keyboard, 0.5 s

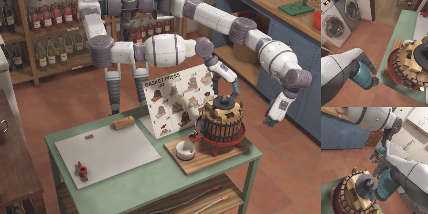R 326 1120 1521, 1 100 -1, 89 -1 -46, 51, tips 22 22 153, 30 93 155, 6 94 155. L 526 1203 1452, -15 85 50, 28 -45 85, 3, tips 21 -41 153, 24 -76 155, 9 -54 93. Base. Camera 1449, 2 62 78, 100 -3 0

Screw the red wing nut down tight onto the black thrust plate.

R> a108 f10 s68 z13 thumb 0 -3 0 index -1 3 0 middle -1 3 0
